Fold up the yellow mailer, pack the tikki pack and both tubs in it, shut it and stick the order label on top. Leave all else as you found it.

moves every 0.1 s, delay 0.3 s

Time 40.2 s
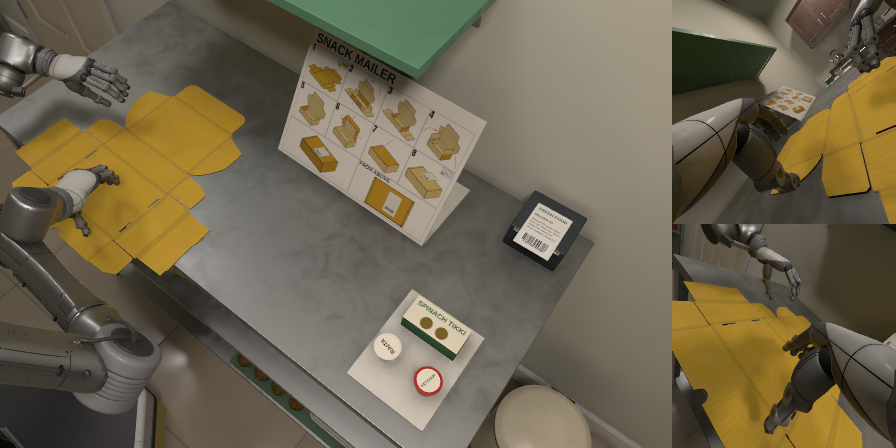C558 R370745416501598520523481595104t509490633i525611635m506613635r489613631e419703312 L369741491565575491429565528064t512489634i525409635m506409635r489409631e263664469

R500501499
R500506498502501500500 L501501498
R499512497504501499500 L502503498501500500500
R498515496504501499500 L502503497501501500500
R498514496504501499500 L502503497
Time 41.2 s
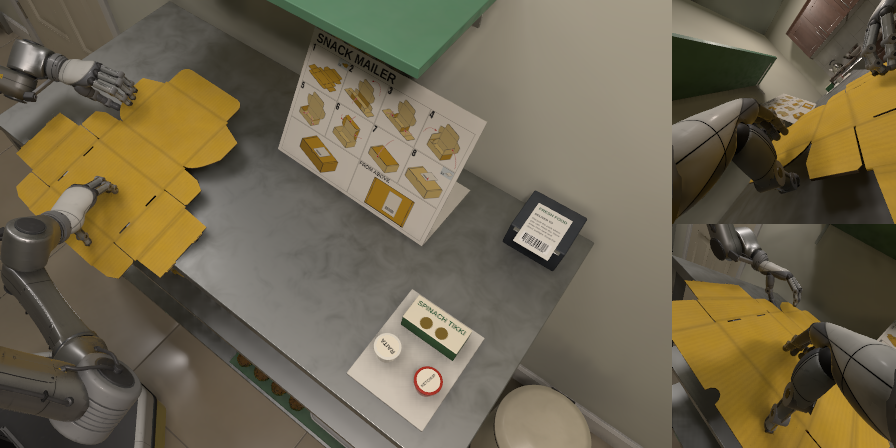C558 R368752415503595530525470592104t509490633i525611635m506613635r489613631e411708304 L373743489568573489433568530064t512489634i525409635m506409635r489409631e268668467

R501505503488500503500e511491524
R500506505485499504500 L500499499
R501506504484499504500
R501505503485499504500
R501502502485499504500
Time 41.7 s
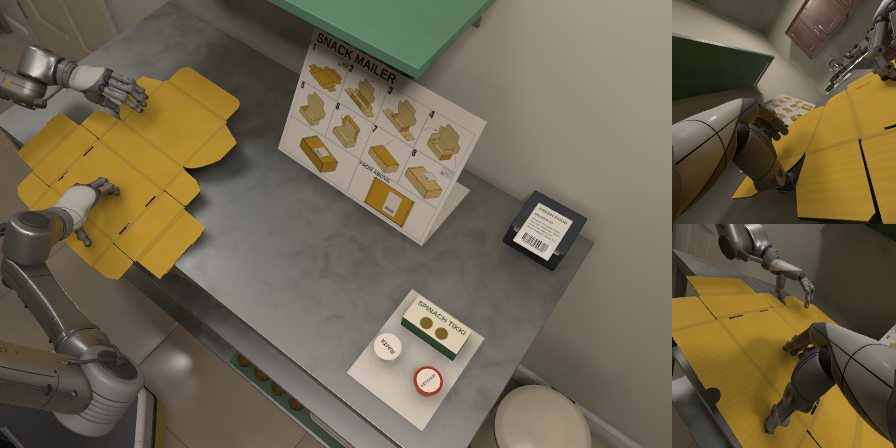C558 R368754416500598522526479594104t509489633i525611635m506612635r489613631e413707309 L379743484568573489432567530064t512489634i525409635m506409635r489409631e271670466

R501501501484499504500m502501502
R501500501485499504500 L499497499501501499500t501496500
R500502499489499503500m502502503 L495491494506506494500
L490486488511512490500t501495500
L488485484514515488500t501494500
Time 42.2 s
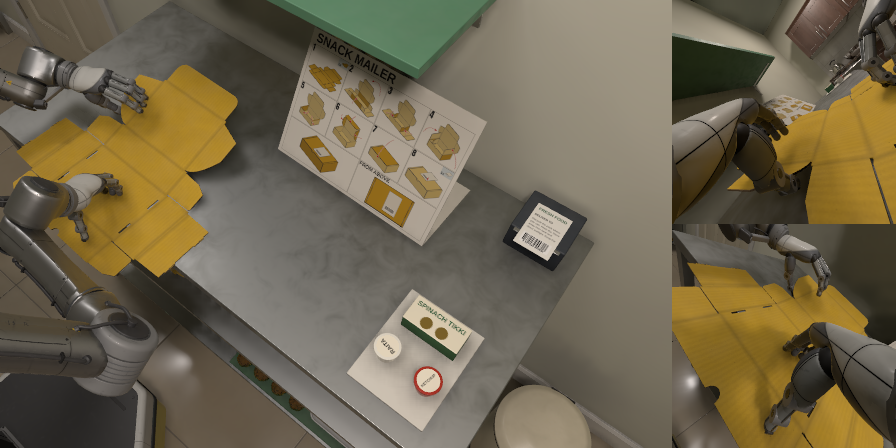C558 R369752417495600501525500597104t509489633i525611635m505612634r489613631e418701321 L379744484568572489433568530067t512492634i525409635m506409635r489409631e271670466

Rm502503502 L488486483514515488500t501494501
Rm502504501 L487488483514515489500
Rm502504501 L486490482515515489500t501493500
L484489479516511488500t501493500e488493503
Rm502505501 L483489476517507487500
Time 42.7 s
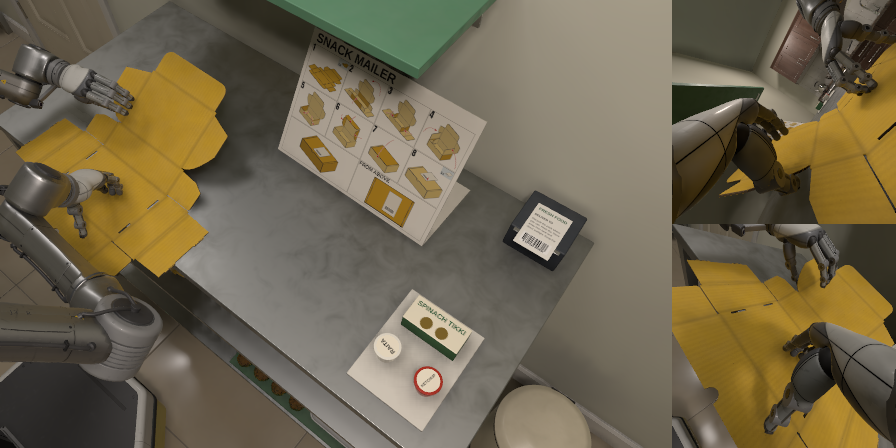C558 R369751417494600493525509596104t509490633i525611635m506611636r489613631e419700325 L375738479578561488454570555066t512492634i525409635m506409635r489409631e268670466

L480491473518503487500t501492500
Rm502506501 L479494472518501486500t501491500
Rm502506500 L478498471518501485500
Rm502506500 L478502470518501485500
Rm502506500 L480507472516500486500t501491500
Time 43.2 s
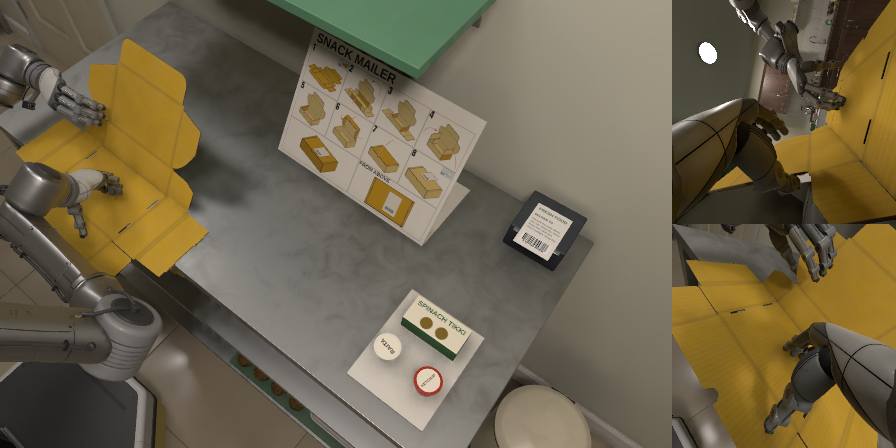C558 R369751417494600493525509596104t509490633i525611635m506611636r489613631e419699325 L366732468588546491480554581066t512492634i525409635m506409635r489409631e257667467

L482510475514500488500
L487509480510500491500t502491500e487511491
Rm502507500 L494505488505500495500
R500507498 L507497506494500504500
L521490522484500513500t501491500
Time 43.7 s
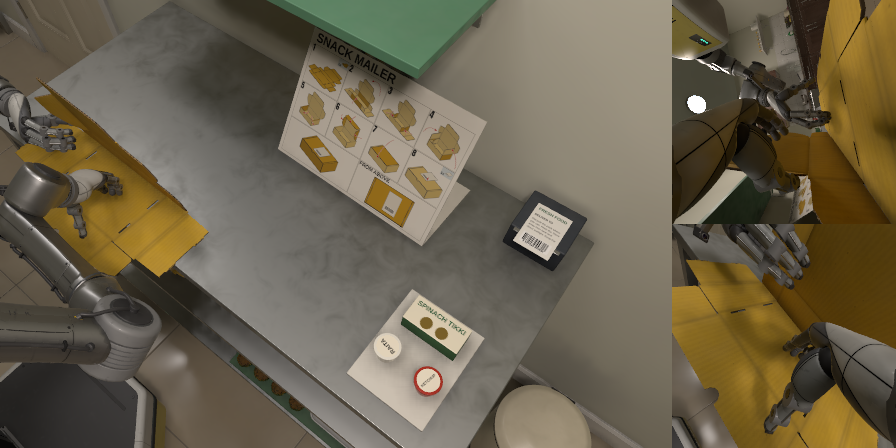C558 R369751417494600492525509596104t509490633i525611635m506612635r489613631e419699325 L356732456597524501491532594065t512490634i525409635m506409635r489409631e240673461

L527491529480499517500
L527496529478497517500t501496500
L524501528478495516500t500499500
Rm502508500 L523506527478494515500t500501500
L522508527478493515500t500502500
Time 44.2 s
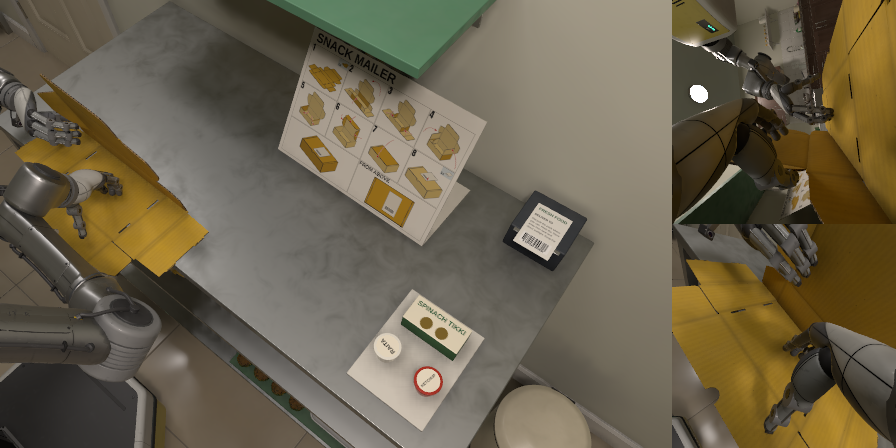C558 R369751417494600492525509596104t509490633i525611635m506612635r489613631e419700325 L360732460595532498488541590058t513484634i525409635m506409635r489409631e247670464

L519508528480493515500t499503500e534499502
L505507533483494513500t499504500e526498501
L489508536488494511500t499504500e514500500
Rm502508500 L474514528497497511500e501496502
L467519515505502513500t500502500
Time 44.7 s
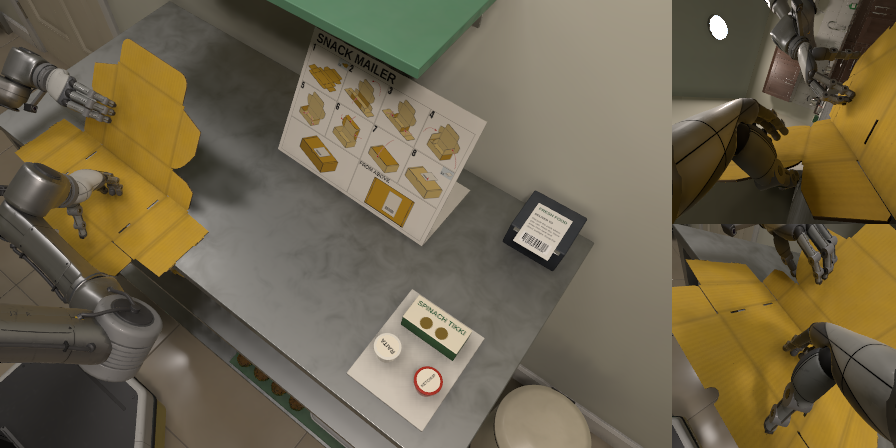C558 R369751417494600492525509596104t509490633i525611635m507612635r489613631e419700325 L371735474583555489465566566059t513485634i525409635m506409635r489409631e264669466

L469522503509505515500
L476521496509506514500
Rm502508500 L487512495506504509500
L495504498
hold
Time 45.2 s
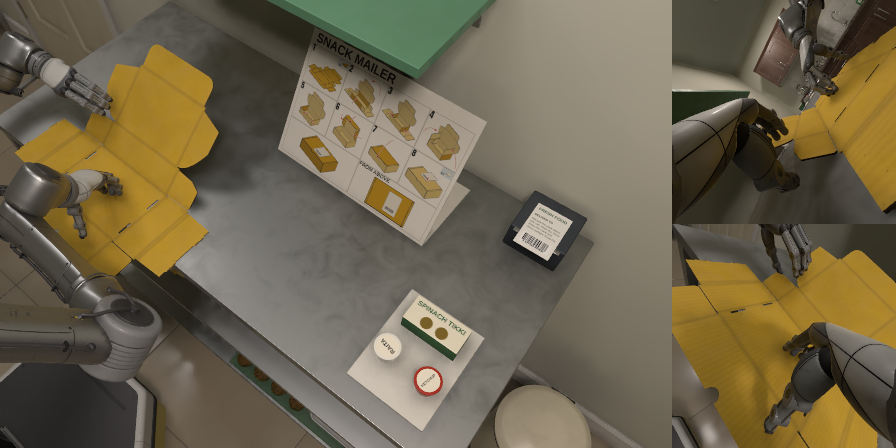C558 R369751417494600492525509596104t509490633i525611635m507612635r489613631e419700325 L358745485569572488450558564063t512489634i525409635m506409635r489409631e265665468

Rm502509500
L501499500
hold
L507499494
L517499483
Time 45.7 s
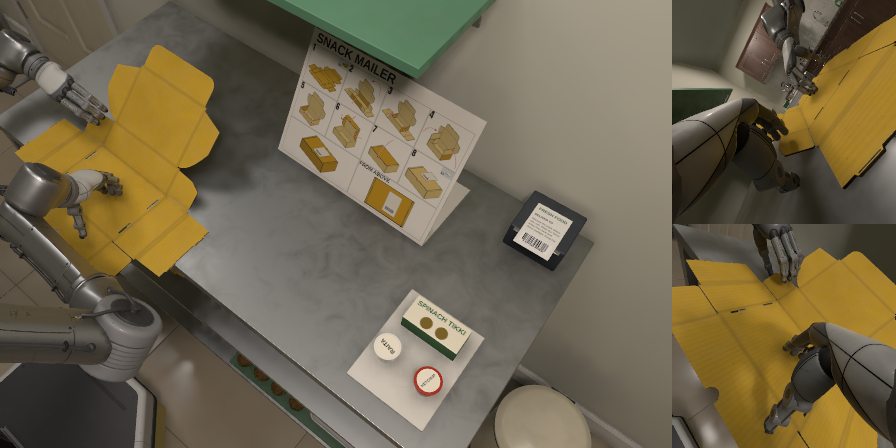C558 R369751417494600492525509596104t509490633i525611635m507612635r489613631e419700325 L354748485562578490448551569063t512489634i525409635m506409635r489409631e264663469

L516494478
L503486479500501500500
Rm501509499 L494480481499501499500
L493480478498501498500
L497483476498501498500
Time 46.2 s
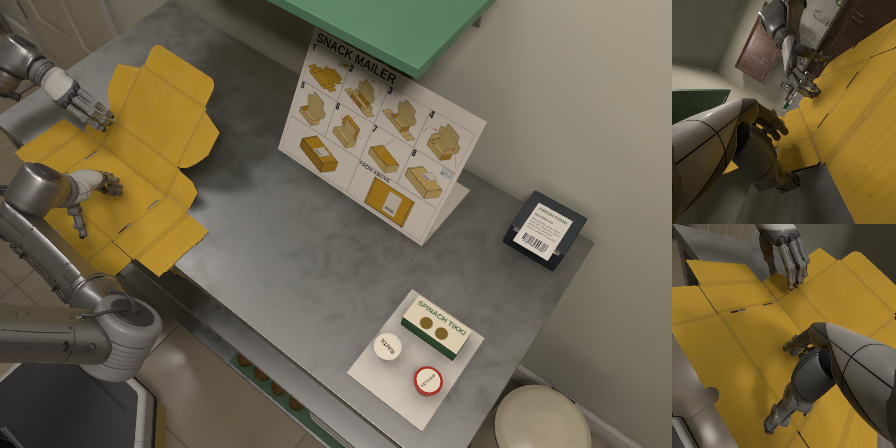C558 R369751417494600492525509596104t509490633i525611635m507612635r489613631e419700325 L359747478562578490448551569064t512490634i525409635m506409635r489409631e264662469

Rm502509500 L503486475498501498500t500498500e492493501
L509490475498501498500e500497501
L515493476498502497500
L519498479498502497500t500497500
L522505482498501498500
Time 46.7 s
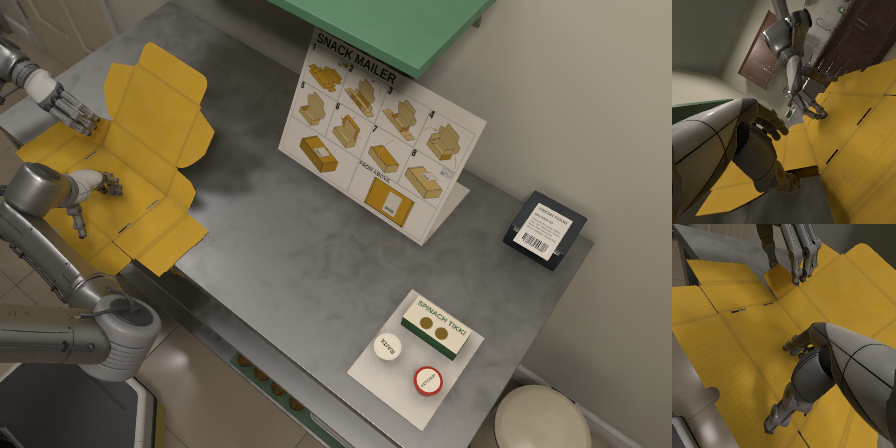C558 R369751417494599492525509596104t509490633i525611635m506613635r489613631e419700325 L358737466564576487451554568065t512491634i525409635m506409635r489409631e254656471

L519508487498501498500
L514508491
L508505496499500499500
hold
Rm502510499 L490497507501500500500
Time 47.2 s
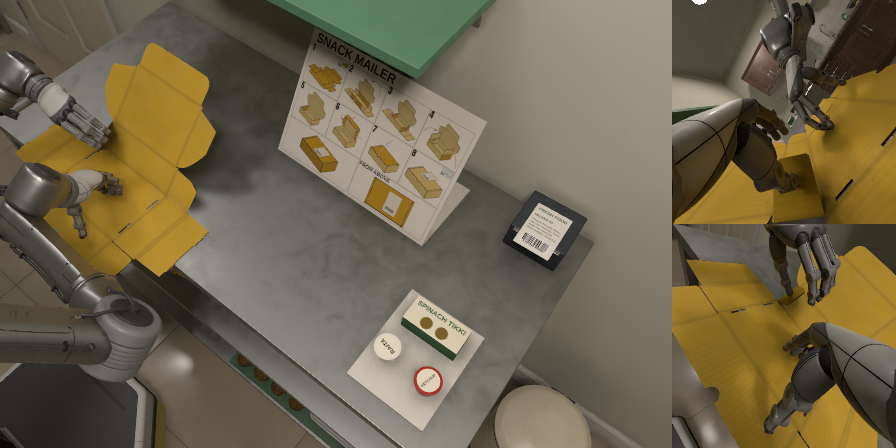C558 R369751417494600492525509596104t509490633i525611635m506613635r489613631e419700325 L368738456567572483455558568064t512489634i525409635m506409635r489409631e260660470

L472491520502499502500
L458487529502498503500
L451485528502499503500t500501500e469472504
L448485522500499502500e469474502
L447486515497499501500e467478498
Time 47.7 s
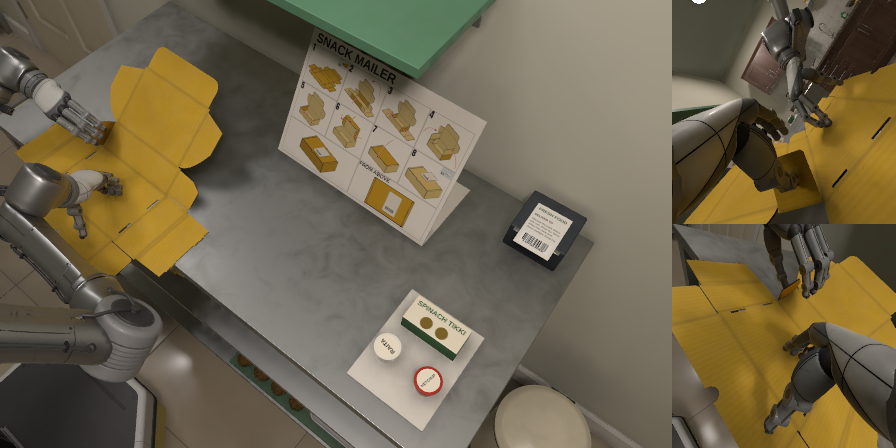C558 R369751417494599492525509596104t509490633i525611635m507613635r489613631e419700325 L364738460566573484454557568062t512488634i525409635m506409635r489409631e257659470

L446493507492498502500t500501500e471485496
L445503497486497504500e472494492
Rm502509500 L445511490482496506500e477501492
L445514489481495506500
L452522489483495505500
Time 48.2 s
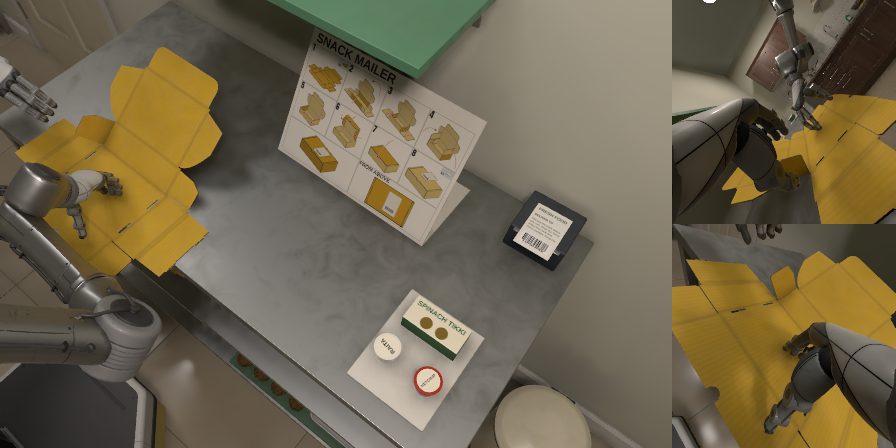C558 R369751417494599492525509596104t509490633i525611635m506613635r489613631e419700325 L333731470564575482448558562063t512489634i525409635m506409635r489409631e239646470

L466536490487497504500
L487545490492498503500
L510546488
L523534486499500501500
L526516486e518515501
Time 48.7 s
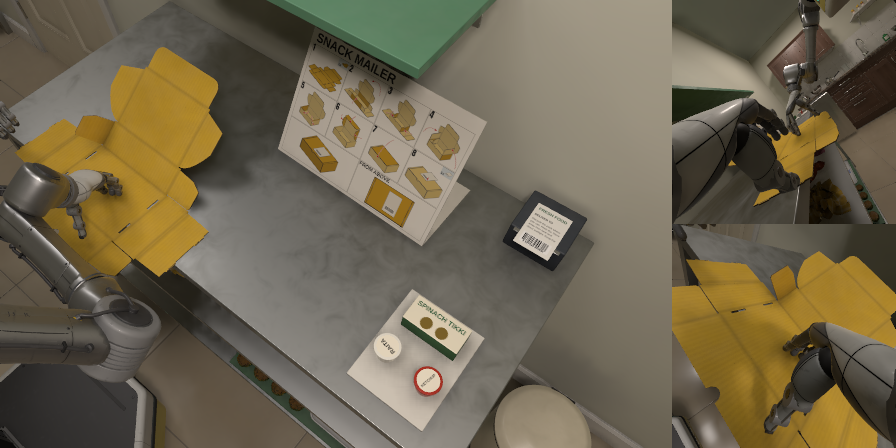C558 R369751417494600492525509596104t509490633i525611635m506613635r489613631e419700325 L308744464559573466438568539063t512489634i525409635m506409635r489409631e229651465

L520492489
L514467492
Rm502510499 L512452493
L515448492
L520452487e492468505
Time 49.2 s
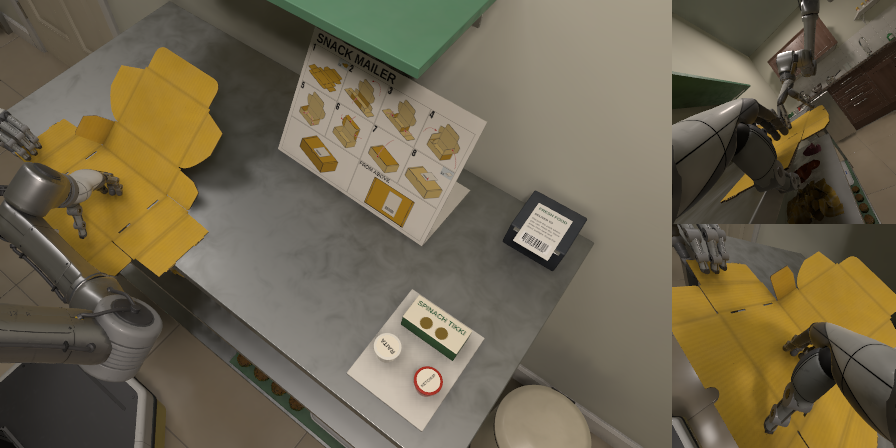C558 R369751417494600492525509596104t509490633i525611635m507612636r489613631e419700325 L318752458558573464438568538064t512489634i525409635m506409635r489409631e236662465

L526457482t500498500e496473504
L531463477e501483504
Rm503509499 L534471473
L537480469t501497500
L540490467
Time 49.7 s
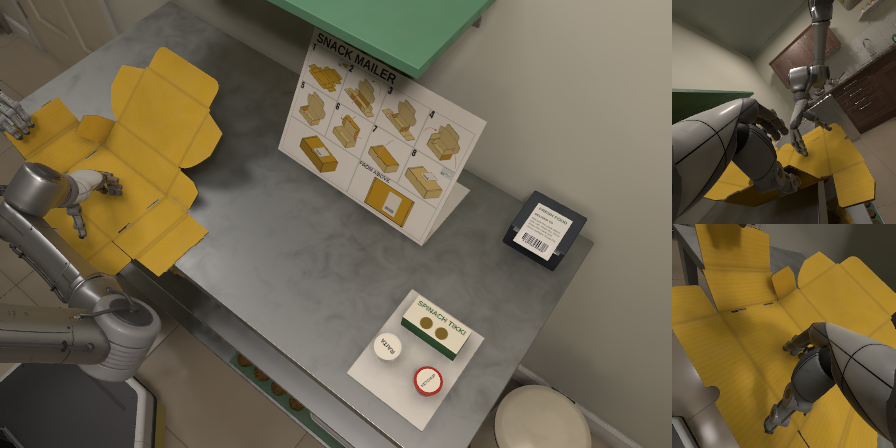C558 R369751417494599492525509596104t509490633i525611635m506613635r489613631e419700325 L328727451558574465437568538066t512491634i525409635m506409635r489409631e230644467

Rm502508500 L537498470t501497500
L529503476
L519504484
Rm502508500 L508502493t500497500
L501500498
